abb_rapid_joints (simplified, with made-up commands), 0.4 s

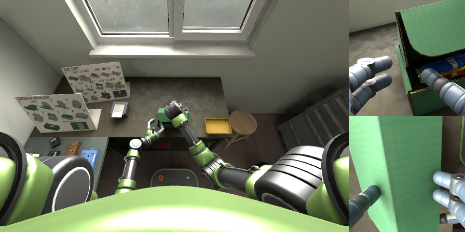R joints -33 5 99 -26 -66 -144, 518 4 905, 10 0 -99, -99 1 -10, 60, tips 0 -39 145, 12 38 147, -12 38 146. L joints 2 -22 93 77 -50 -8, 485 124 859, 95 -17 -27, -24 -94 -25, 34, tips 0 26 145, 12 -25 147, -12 -25 147. Torso joints 702. Base. Head 0 62. Camera 97 1 1688, 47 0 -88, 0 -100 0
T_ROB_R: MoveAbsJ [-33.2,4.8,99.4,-25.7,-65.8,-143.9], v10, fine, tool0;
T_ROB_R: g_MoveTo 60.3;
T_ROB_R: Set_thumb [0.0,-39.2,145.3];
T_ROB_R: Set_index [11.5,38.5,146.7];
T_ROB_R: Set_middle [-11.5,38.0,146.4];
T_ROB_L: MoveAbsJ [1.8,-21.8,93.3,77.1,-50.3,-8.2], v10, fine, tool0;
T_ROB_L: g_MoveTo 33.8;
T_ROB_L: Set_thumb [0.0,26.0,145.3];
T_ROB_L: Set_index [11.5,-25.1,146.6];
T_ROB_L: Set_middle [-11.5,-24.7,146.7];
Set_torso [701.7];
Set_base [0.0,0.0,0.0];
Set_head [0.0,62.0];

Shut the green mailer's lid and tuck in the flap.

T_ROB_R: MoveAbsJ [-38.0,-2.3,98.9,-45.3,-51.1,-126.7], v200, fine, tool0;
T_ROB_R: g_MoveTo 58.8;
T_ROB_R: Set_thumb [0.0,-38.2,146.3];
T_ROB_R: Set_index [11.5,38.2,146.7];
T_ROB_R: Set_middle [-11.5,38.2,146.4];
T_ROB_L: MoveAbsJ [12.0,-21.1,92.6,67.3,-65.8,-27.7], v150, fine, tool0;
T_ROB_L: g_MoveTo 33.9;
T_ROB_L: Set_thumb [0.0,26.1,145.2];
T_ROB_L: Set_index [11.5,-24.3,146.6];
T_ROB_L: Set_middle [-11.5,-24.4,146.4];
Set_base [0.1,-0.1,0.0];
